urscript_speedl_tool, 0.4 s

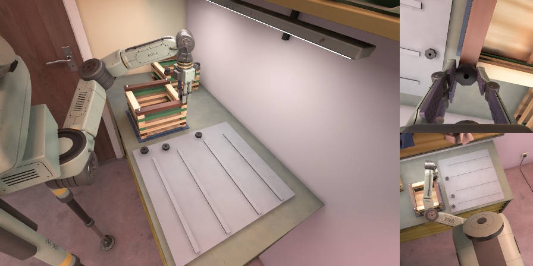R -32 483 746, 0 100 0, -68 0 73, 32. Base. Camera 674, 7 69 72, 100 -10 0

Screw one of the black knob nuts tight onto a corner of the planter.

speedl(in_tool([0.000, 0.000, 0.000, 0.00, 0.00, 0.37]), a=5)
rq_move(163)
set_base([0.000, 0.000, 0.000])
